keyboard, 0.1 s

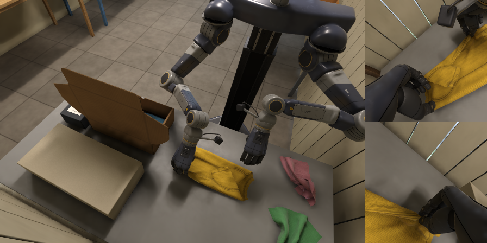R 38 807 327, -4 100 -9, -40 -10 -91, 0, tips 15 40 124, 22 50 126, 2 47 125, -13 47 122, -28 49 110. L 281 741 373, 0 100 0, 40 0 92, 25, tips 15 -27 124, 21 -66 125, 4 -67 125, -12 -66 122, -27 -69 109. Base. Camera 1642, 3 81 59, 100 -4 0

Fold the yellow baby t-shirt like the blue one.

R> d2 f1 w3 k2 j1
